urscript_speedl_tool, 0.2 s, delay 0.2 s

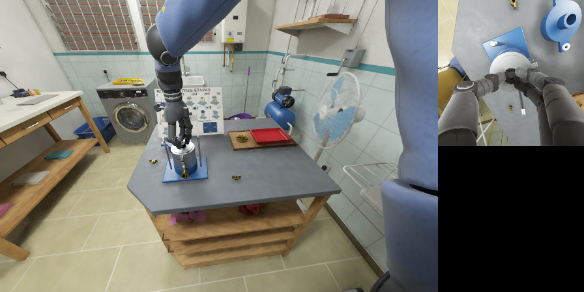R -157 342 507, 0 100 0, 29 0 96, 17, tips 0 -23 177, 15 17 178, -15 17 178. Base. Head -12 36. Camera 507, 0 58 81, 100 0 0

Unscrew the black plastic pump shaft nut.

speedl(in_tool([-0.001, 0.003, -0.003, 0.00, 0.00, 1.66]), a=5)
rq_move(210)
set_thumb([0.000, -0.009, 0.001])
set_index([0.000, 0.018, 0.001])
set_middle([0.000, 0.012, 0.000])
set_base([0.000, 0.000, 0.00])
set_head([0.00, 0.00])
